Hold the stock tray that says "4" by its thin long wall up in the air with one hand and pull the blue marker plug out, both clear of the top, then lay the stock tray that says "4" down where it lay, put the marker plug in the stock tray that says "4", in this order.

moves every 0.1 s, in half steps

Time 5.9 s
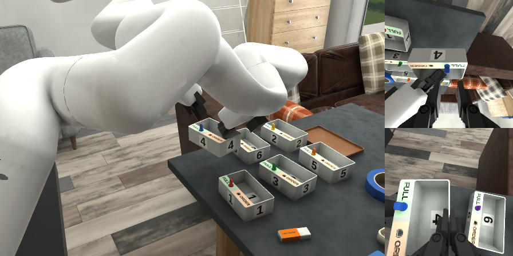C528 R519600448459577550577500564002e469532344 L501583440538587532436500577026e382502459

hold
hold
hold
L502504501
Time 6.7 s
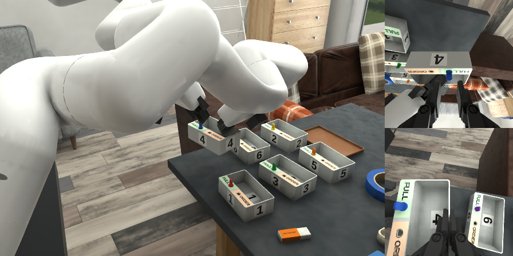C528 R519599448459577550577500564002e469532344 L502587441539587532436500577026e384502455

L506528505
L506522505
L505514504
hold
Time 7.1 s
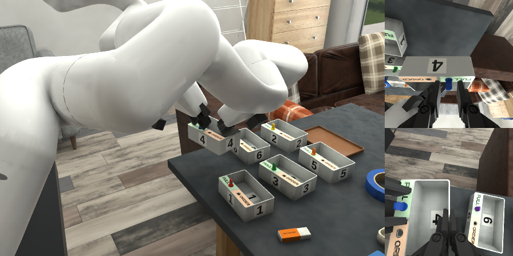C528 R519599448459577550577500564002e469532344 L503591442539587532436500577026e385501450

L500502500
hold
L501500498500500500474
hold
hold
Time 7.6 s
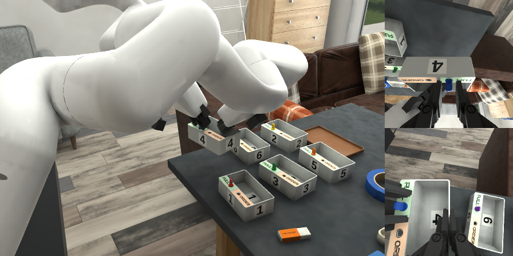C528 R519599448459577550577500564002e469532344 L503591442539587532436500577015e385501450

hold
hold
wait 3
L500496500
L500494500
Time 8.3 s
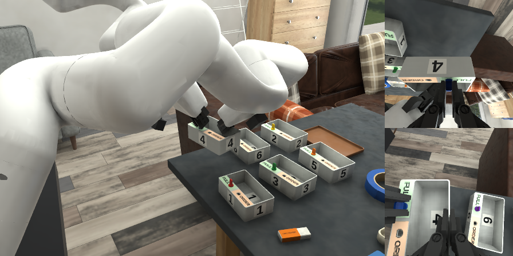C528 R519599448459577550577500564002e469532344 L503591442539587532436500577009e385501450

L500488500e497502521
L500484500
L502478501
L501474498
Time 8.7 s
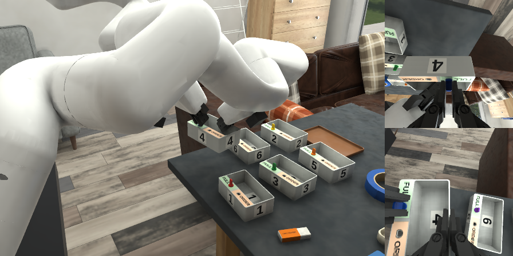C528 R518598448459576550577500564002e469532344 L503589442539587532436500577009e385502453

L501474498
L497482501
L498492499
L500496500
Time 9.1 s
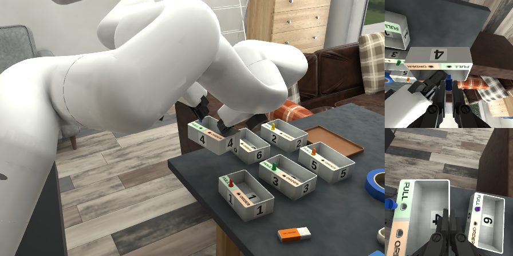C528 R519599448459577550577500564002e469532344 L503584442539587532436500577010e384502456

hold
hold
R500510500 L493506501
R500526500 L484514501
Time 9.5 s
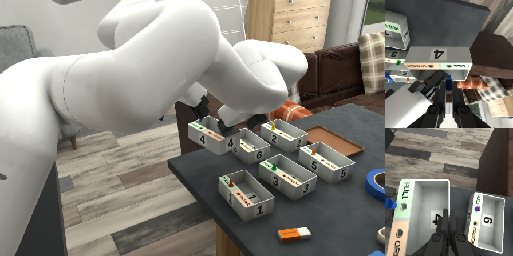C528 R519599448459577550577500564002e469532344 L503585442539587532436500577009e384502456

R500550500 L477526502
R500566500 L477534502
R501572498 L482542500
R501568498 L489544499
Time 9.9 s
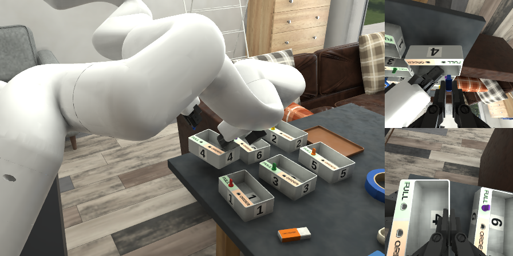C528 R519611448459577549577500564002e470536346 L499591442539587532437500577009e383502458

R501550498 L497544501
R500532500 L498540499
R497516501 L499530502
R500508500500500500512 L500518500
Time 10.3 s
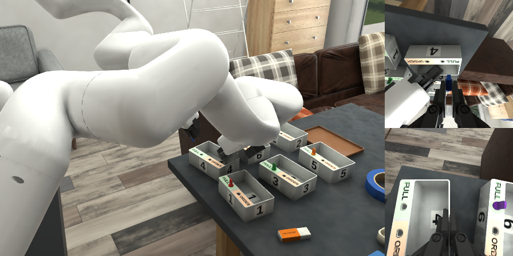C528 R519619448459577550577500564002e471538347 L498599442539587532436500577009e385501452

L501510503
L500504500
hold
hold
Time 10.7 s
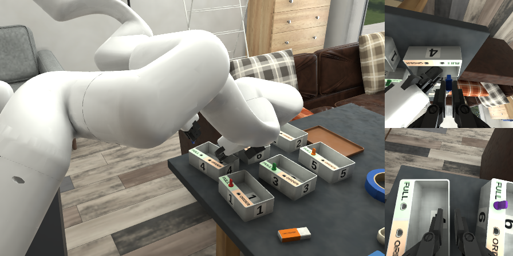C528 R519619448459576550577500564018e471538347 L498600442539587532436500577009e385501450

hold
R501492498
R502482496 L503500499
R509464491 L508506502
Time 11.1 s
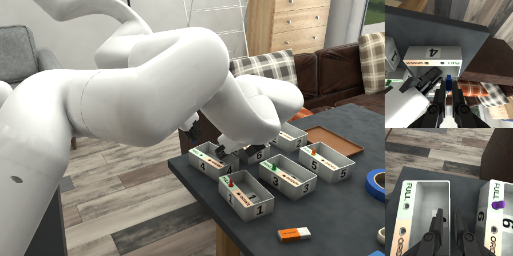C528 R519617447459576550577500564018e471537347 L499600442539587532436500577009e385501450

R515452483 L520510505
R524444467e495474482 L536518508
R531442455 L552522512
R539444441 L553536514
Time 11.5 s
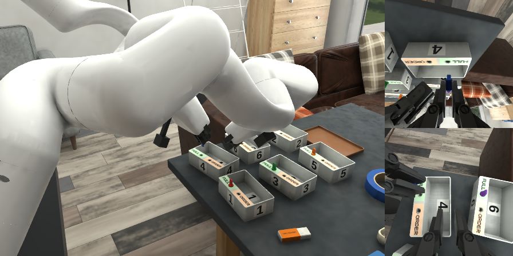C528 R524606441459576550577499564018e471532343 L506604444538587532436499577009e390503433

R548446432498500499540 L550544517
R546452431497500501540 L528554511
R539454441499500502540 L513554504
R529468454499500502540 L504546502
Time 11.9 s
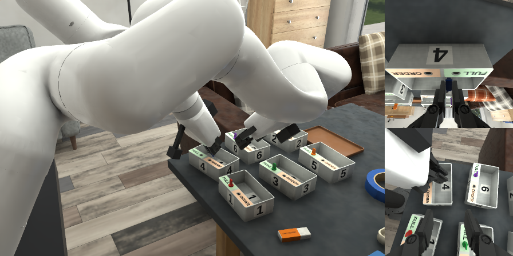C528 R533596428459577550578500563059e472527337 L512614446538587532436500577009e400509423

R519480469500500500540 L502532501
R509492486 L500518500
L497510501500500500510
hold
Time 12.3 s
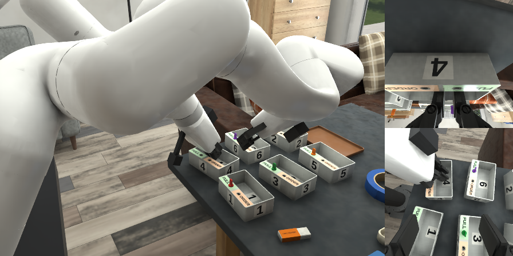C528 R535595425460577550578500563089e473526335 L512617446539587532436500577018e403510421

hold
L500500500
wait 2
L498492499
L497480496e487494500
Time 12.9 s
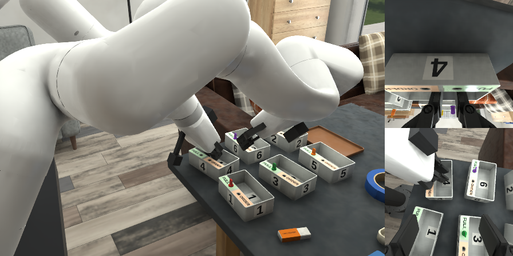C528 R535595425459577550577500563089e473526335 L511617446539587532436500577019e403510421

L494462495
L491446491500500500540
L484424488500498500540
L479414479500500500540
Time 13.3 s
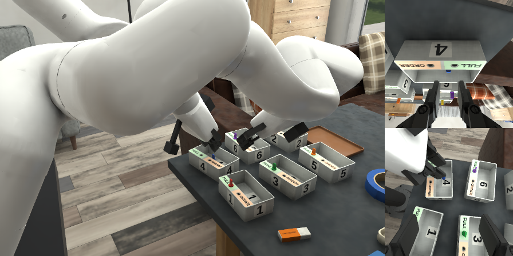C528 R535595425459577550577500563089e473526335 L510607444539586532436500577037e395506426

L473410474499500502540
L470418479501498503533
L476434484
L485456490
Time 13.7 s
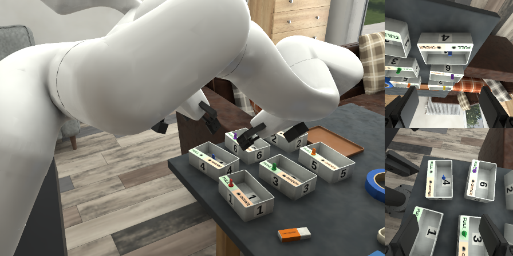C528 R535595425459577550577500563089e473526335 L505591440539586531437501577089e386501449

L492478494
hold
hold
hold
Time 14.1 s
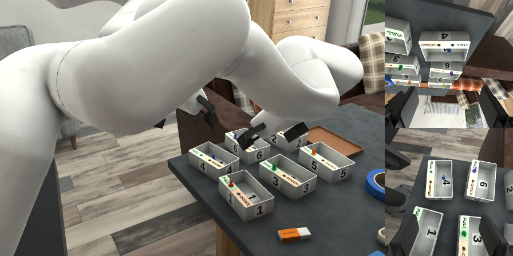C528 R535595425459577550578500563089e473526335 L503588439538587532436500577089e386502453

hold
hold
hold
hold
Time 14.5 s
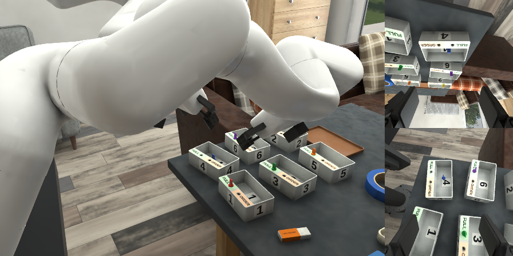C528 R535595425459577550577500563089e473526335 L503588439538587532436500577089e386502453

hold
hold
hold
hold
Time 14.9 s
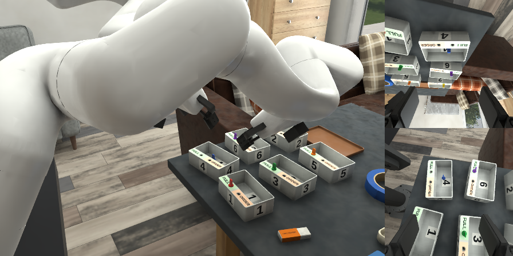C528 R535595425459577550577500563089e473526335 L503588439538587532436500577089e386502453

done
